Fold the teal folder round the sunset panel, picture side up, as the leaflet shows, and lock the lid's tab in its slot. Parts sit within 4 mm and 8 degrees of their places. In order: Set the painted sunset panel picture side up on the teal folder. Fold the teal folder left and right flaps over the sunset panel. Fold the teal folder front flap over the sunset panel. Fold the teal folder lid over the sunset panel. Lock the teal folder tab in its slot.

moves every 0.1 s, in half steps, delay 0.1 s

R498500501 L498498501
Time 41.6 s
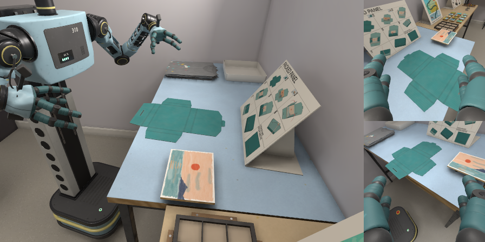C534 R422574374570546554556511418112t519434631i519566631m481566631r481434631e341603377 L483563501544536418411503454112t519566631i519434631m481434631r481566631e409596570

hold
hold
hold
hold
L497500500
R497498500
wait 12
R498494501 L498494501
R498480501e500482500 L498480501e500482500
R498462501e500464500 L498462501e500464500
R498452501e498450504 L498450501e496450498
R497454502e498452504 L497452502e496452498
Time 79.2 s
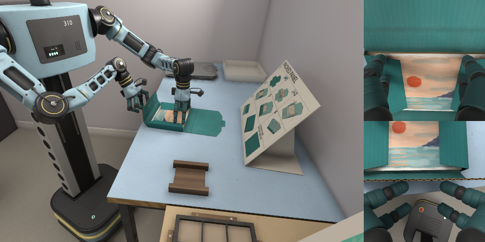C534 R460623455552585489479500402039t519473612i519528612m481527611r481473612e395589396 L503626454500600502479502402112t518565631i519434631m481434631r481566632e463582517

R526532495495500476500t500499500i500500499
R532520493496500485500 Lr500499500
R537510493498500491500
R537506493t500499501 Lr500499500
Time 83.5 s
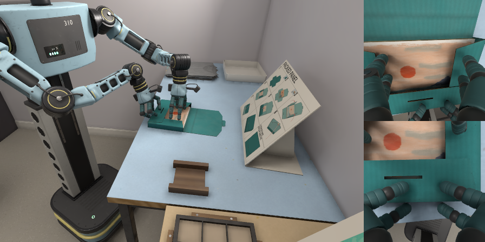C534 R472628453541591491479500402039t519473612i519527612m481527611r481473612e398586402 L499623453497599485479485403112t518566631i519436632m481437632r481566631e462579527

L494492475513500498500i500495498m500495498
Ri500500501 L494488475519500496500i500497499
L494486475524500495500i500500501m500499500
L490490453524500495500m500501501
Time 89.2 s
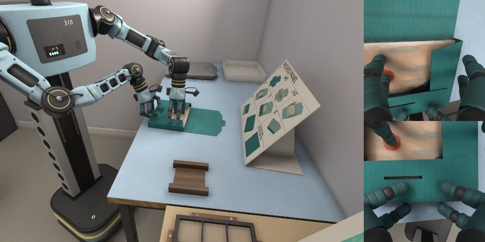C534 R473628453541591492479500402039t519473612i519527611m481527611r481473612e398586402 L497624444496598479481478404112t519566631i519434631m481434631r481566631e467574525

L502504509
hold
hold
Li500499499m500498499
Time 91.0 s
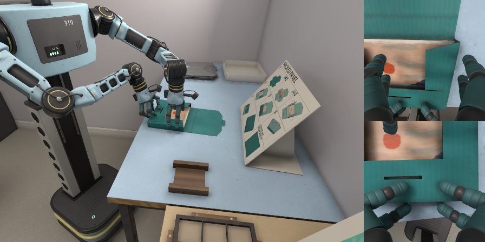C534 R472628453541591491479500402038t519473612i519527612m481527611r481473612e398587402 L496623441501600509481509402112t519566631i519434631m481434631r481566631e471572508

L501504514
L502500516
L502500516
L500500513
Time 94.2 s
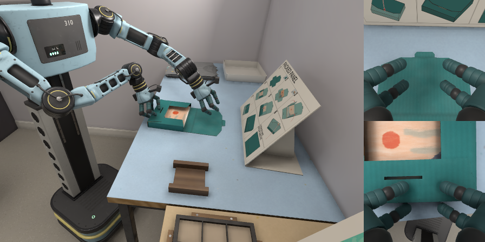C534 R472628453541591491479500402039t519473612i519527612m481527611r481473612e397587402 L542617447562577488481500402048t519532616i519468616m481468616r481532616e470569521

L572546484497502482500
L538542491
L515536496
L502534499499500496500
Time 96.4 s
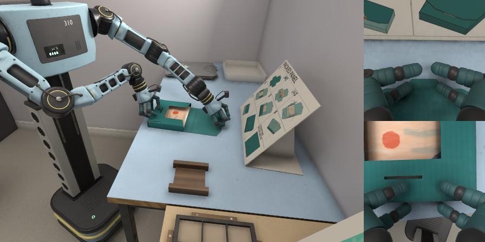C534 R472628453541591492479500402039t519472612i519527612m481527611r481473612e397587402 L555630444569571486481500402006t519514606i519492601m481474611r481525611e470574509

L500500500t500507503i500486509m500508498r500493498
L499492498i500486508m500509497r500492497
L497484500m500510497r500491497
Ri500502502 L497474500499500496500m500511496r500490496
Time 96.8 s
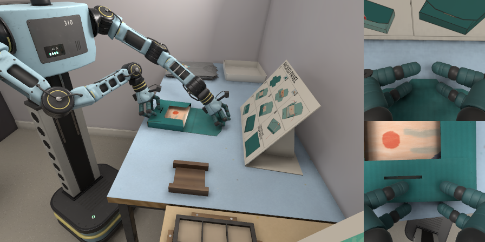C534 R472628453541591492479500402039t519472612i519527612m481527611r481473612e397587402 L555630444569571486481500402017t519518608i519485607m481474611r481526611e470574509

L496466501498500494500m500512495r500489496
L494460499498500491500m500513494r500488494
L493454500498500491500m500514493r500487493
L490448500498500491500m500515492r500486493
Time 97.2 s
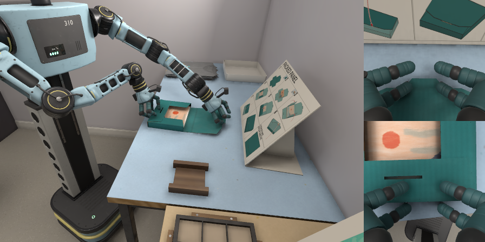C534 R472628453541591491479500402039t519472612i519527612m481527611r481473612e397587402 L555626444571569486481500402023t519520609i519481609m481474612r481526612e470573512

L486442501498500491500m500516491r500485492
L480438503m500517490r500484491
L474432505500500493500m500518490r500483490
L466428505498500491500m500519489r500482490
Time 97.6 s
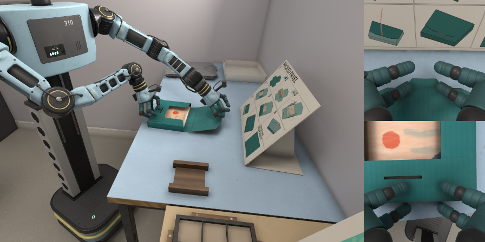C534 R472628453541591491479500402039t519472612i519527612m481527611r481473612e397587402 L553617444574566485481500402023t519520609i519481609m481474612r481526612e471571516

L458426507498500491500m500520488r500481489
L449426508498500491500m500521487r500480488
L438426511500500493500m500522486r500480487
Ri500502501 L425430513498500494500m500523485r500479486
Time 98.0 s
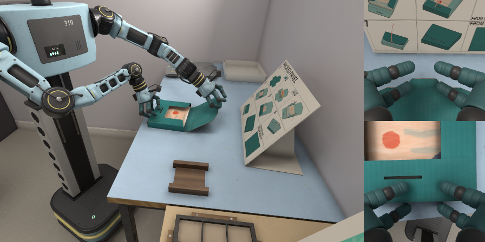C534 R472628453541591491479500402039t519472612i519527612m481527611r481473612e397587402 L547606445577562485480500402023t519520609i519481609m481474612r481526612e471569522

L415436516498500494500m500523484r500478485
Rt500499500 L405444516497500492500m500524483r500477484e497470547
L397456519m500525482r500476483e498464544
L392470518r500476482e499464538
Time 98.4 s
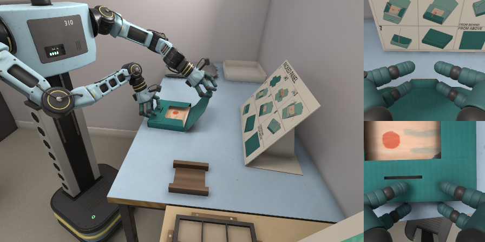C534 R472628453541591492479500402039t518472612i519527612m481527611r481473612e397587402 L535595448579559484480500402023t519520609i519481609m481474612r481526612e470566530

L393484520m500526480r500475481e498464531
L397498519e501462524
L408506516m500527478r500474479e504462515
Rt500498501 L422512513m500528477r500473478e507460510
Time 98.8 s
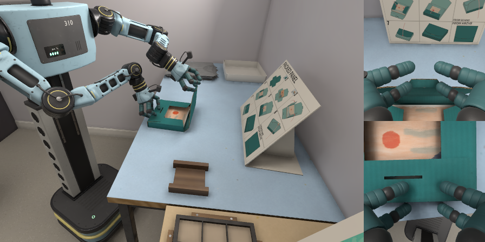C534 R472628453541591491479500402039t518473612i519527612m481527611r481473612e398587402 L519591451581557484480500402023t519520609i519481609m481474612r481526612e469560536

L444512509e506470505
Lm500529477r500472478e506478501
L484504502r500472477
Lr500471477
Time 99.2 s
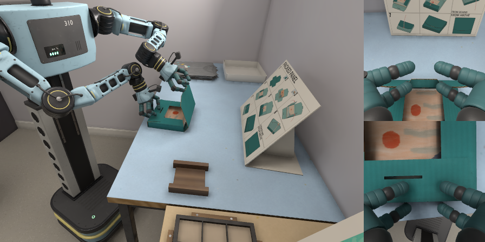C534 R472628453541591491479500402039t518473612i519527612m481527611r481473612e398587402 L509592453580557484480500402023t519520609i519481609m481474612r481526612e470554537

hold
hold
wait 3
L518494494t500508503i500492503m500525483r500475483
L541488492t500516510i500482511m500521497r500479497
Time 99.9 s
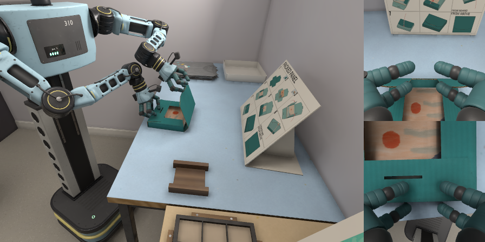C534 R472628453541591491479500402039t518473612i519527612m481527611r481473612e397587402 L508593453580558484480500402023t519520609i519481609m481474612r481526612e470554537

L574488485m500519499r500481499
L597492480t500511507m500518500r500483500
L615508477m500516498r500485498
L624524475t500502501m500513498r500488498
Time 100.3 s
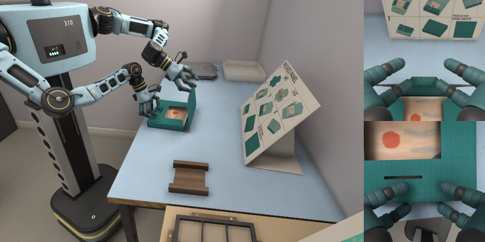C534 R472628453541591491479500402039t518473612i519527612m481527611r481473612e397587402 L517591451580558484480500402055t519535619i519464619m481475618r481525618e471553536

L617542476500500497500m500511497r500490497
L602552479m500508497r500493497
L576550486m500506497r500495498
L553542491m500504497r500498498
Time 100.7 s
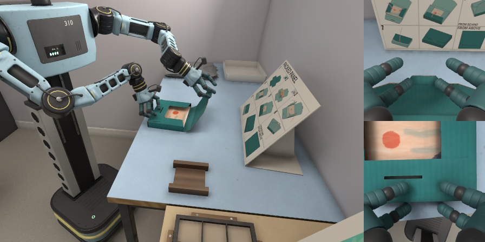C534 R472628453541591491479500402039t518473612i519527612m481527611r481473612e397587402 L536596447580558485481500402058t519537620i519463620m481475620r481524620e474555529

Lm500501498r500500498
L509508498m500499498r500503498
L493494500m500496499r500504499
L484486502m500493500r500508500
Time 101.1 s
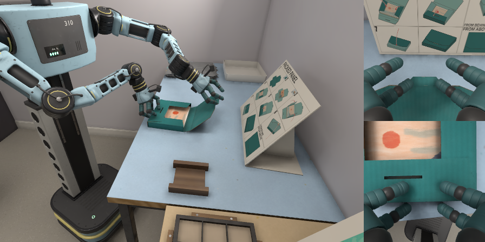C534 R472628453541591492479500402039t518473612i519527612m481527611r481473612e397587402 L543602446580557484481500402058t519537620i519463620m481475619r481526619e474557526

L477480502m500490501r500510501
L477480502m500491501
L482484503m500493501
hold
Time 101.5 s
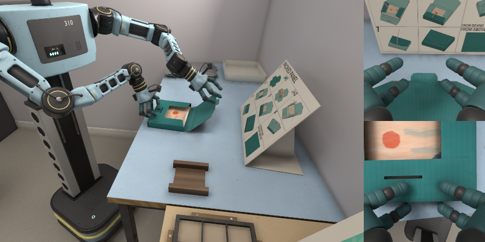C534 R472628453541591492479500402038t518473611i519527612m481527611r481473612e397587402 L540599446581557484480500402058t519537620i519463620m481467619r481535619e474556528

hold
L497498500r500501500
hold
Rt501498502
L502502499503500510500t500488490i500512490m500512490r500488490
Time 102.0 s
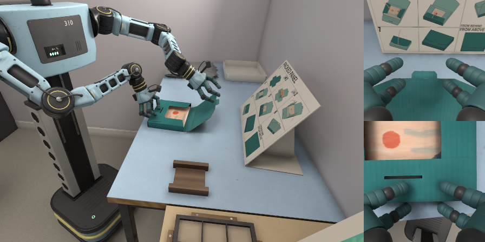C534 R472628453541591492479500402038t518473611i519527612m481527611r481473612e397587402 L539598447581557484481500402058t519537620i519463620m481463620r481537619e474556528

L506508498506500528500
L512514496510500550500t500490491i500511491m500511491r500489491
L516520495513500568500t500492497i500508496m500508496r500492496
L518522494513500578500t500491499i500509498m500509498r500491499
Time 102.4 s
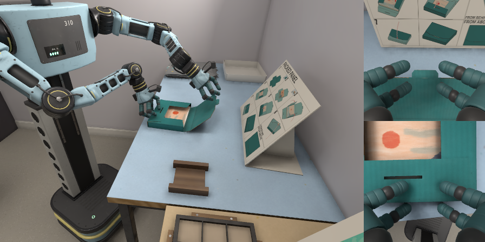C534 R472628453541591491479500402039t519472612i519527612m481527611r481473612e398587402 L540600447570570487481501402034t519525610i519475611m481475610r481525610e475555526

L518524494514500582500t500498498i500502498m500503498r500497498
L514524492513500578500t500492495i500511493m500511493r500488493
Rt499499500 L510526493511500569500t500498499i500504498m500503498r500497498
L504528495509500556500t500493497i500510495m500509495r500491495
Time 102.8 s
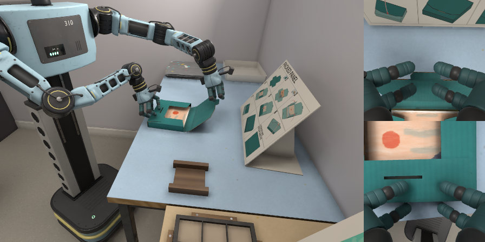C534 R472628453541591491479500402039t519472612i519527612m481527611r481473612e397587402 L543605446534594494481501402018t519517607i519483607m481483606r481516606e478552513

Ri500502502 L499530498508500544500t500502502i500498503m500498503r500503503
L493528500505500531500t500498500i500503500m500503500r500497500
L487528502t500502503i500496504m500497504r500504504
L482524503501500504500
